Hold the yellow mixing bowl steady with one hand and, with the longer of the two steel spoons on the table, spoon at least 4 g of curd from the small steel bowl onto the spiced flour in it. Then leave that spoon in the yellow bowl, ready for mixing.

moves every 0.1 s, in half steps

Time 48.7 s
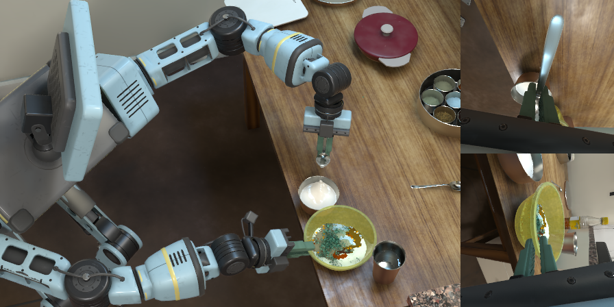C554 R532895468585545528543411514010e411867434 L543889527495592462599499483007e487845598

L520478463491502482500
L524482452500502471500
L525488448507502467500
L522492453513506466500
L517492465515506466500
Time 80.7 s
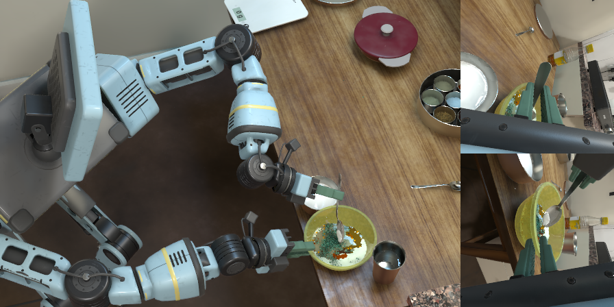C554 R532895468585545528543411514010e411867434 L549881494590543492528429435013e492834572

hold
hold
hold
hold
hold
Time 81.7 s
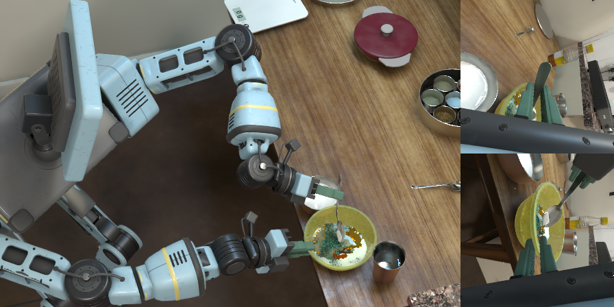C554 R532895468585545528543411514010e411867434 L549881494590543492528429435013e492834572

hold
hold
hold
hold
hold
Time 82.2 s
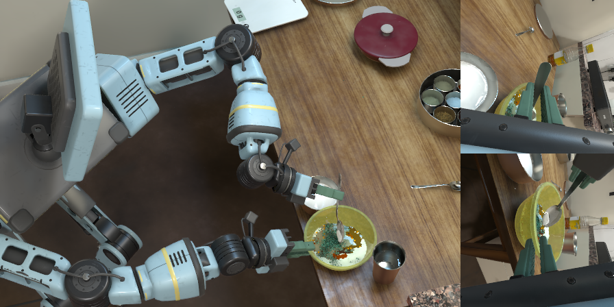C554 R532895468585545528543411514010e411867434 L549881494590543492528429435013e492834572

hold
hold
hold
L502502498499496506500
L505506497497492514500
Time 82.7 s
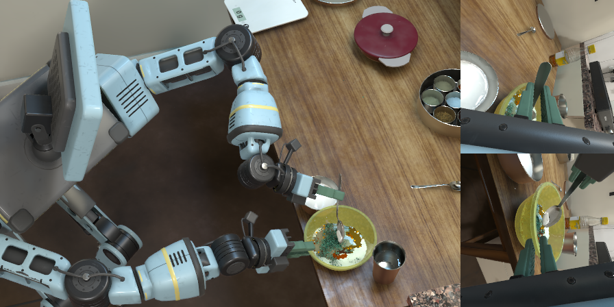C554 R532895468585545528543411514010e411867434 L549882494589546494532430436013e492833572

L507508495495488524500
L507510495494486529500
L505512495496484532500
L505514493496484532500
L505514493493484533500
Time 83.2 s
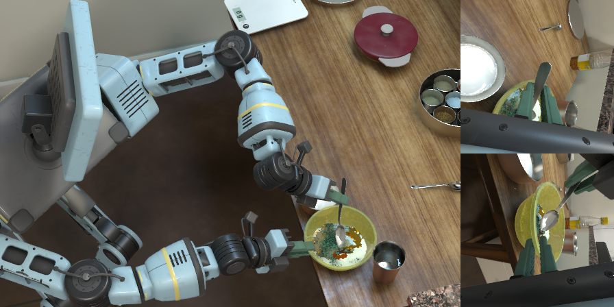C554 R532895468585545528543411514010e411867434 L551885492573569503559440446013e493832566

L505514495493482533500
L503514496494482531500
L503516495494484531500
L503514495494484531500
L501514496496484532500
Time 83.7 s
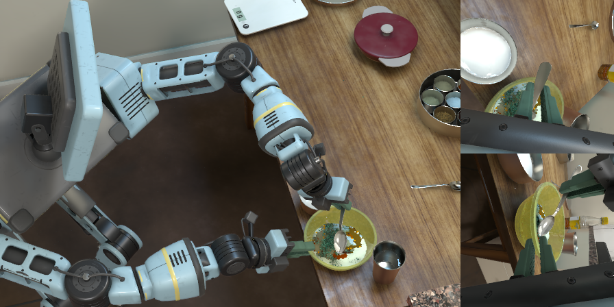C554 R532895468585545528543411514010e411867434 L552888491547588509582460460013e493834557

L501516496496484532500
L501520494494484529500
L500522490494488521500e506532469
L500524490495492513500e507532477
L500524492e502518488
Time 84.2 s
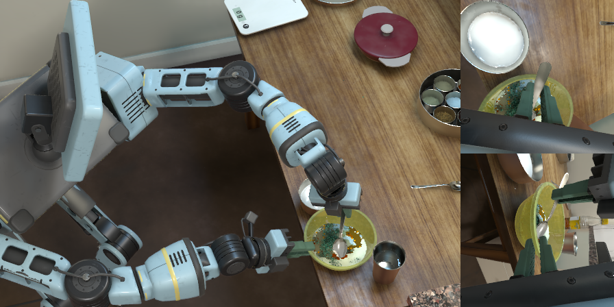C554 R532895468585545528543411514010e411867434 L552893489527596509593476471013e494841549

L499518494e503510496
L500512498500500500500
hold
hold
hold
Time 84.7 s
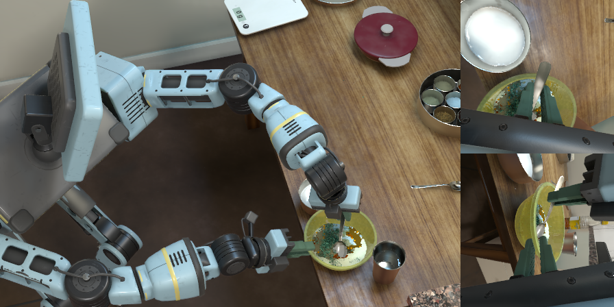C554 R532895468585545528543411514010e411867434 L552896488527596508593476472013e494842548

hold
hold
hold
hold
hold
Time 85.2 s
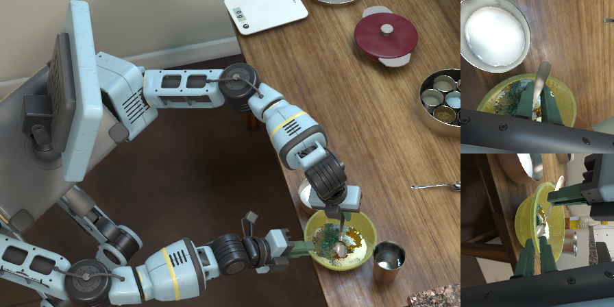C554 R532895468585545528543411514010e411867434 L552896488527596508593476472013e494842548

hold
hold
hold
hold
hold
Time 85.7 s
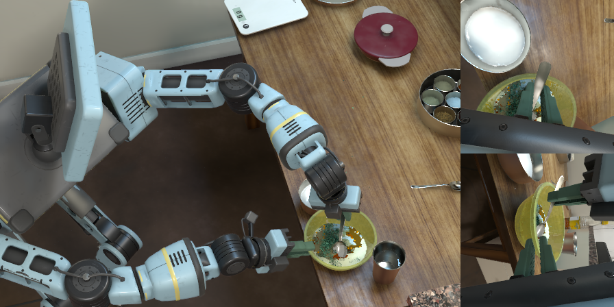C554 R532895468585545528543411514010e411867434 L552896488527596508593476472013e494842548

hold
hold
hold
hold
hold
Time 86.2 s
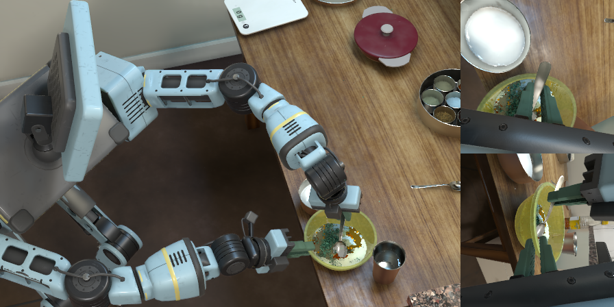C554 R532895468585545528543411514010e411867434 L552896488527596508593476472013e494842548

hold
hold
hold
hold
hold
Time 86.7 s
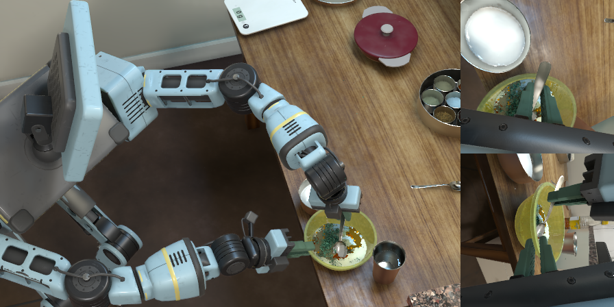C554 R532895468585545528543411514010e411867434 L552896488527596508593476472013e494842548

hold
hold
hold
hold
hold
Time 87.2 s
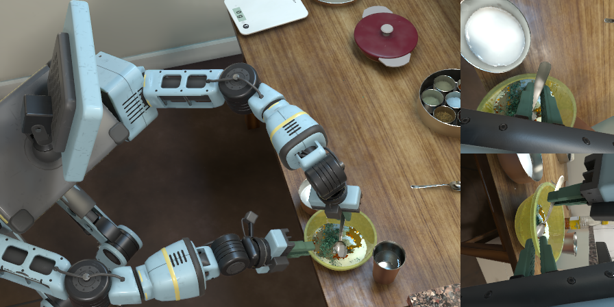C554 R532895468585545528543411514010e411867434 L552896488527596509593476472013e494842548

hold
hold
hold
hold
hold
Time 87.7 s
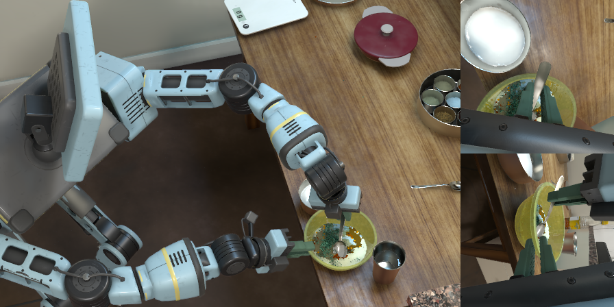C554 R532895468585545528543411514010e411867434 L552896488527596508593476472013e494842548

hold
hold
hold
hold
hold
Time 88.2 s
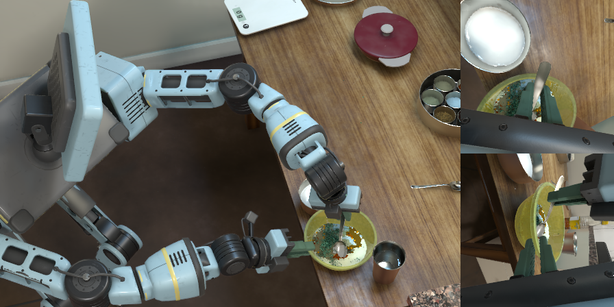C554 R532895468585545528543411514010e411867434 L552896488527596508593476472013e494842548

hold
hold
hold
hold
hold
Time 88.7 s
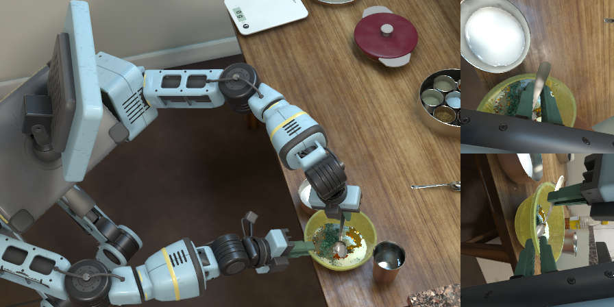C554 R532895468585545528543411514010e411867434 L552896488527596508593476472013e494842548

hold
hold
hold
hold
hold
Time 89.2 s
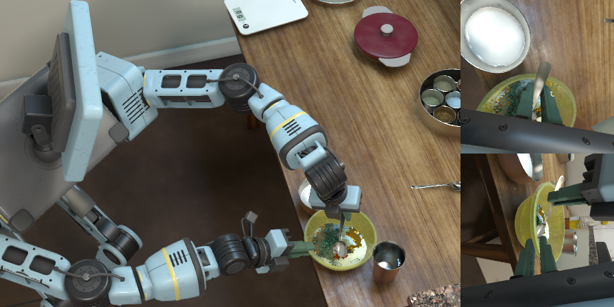C554 R532895468585545528543411514010e411867434 L552896488527596508593476472013e494842548

hold
hold
hold
hold
hold
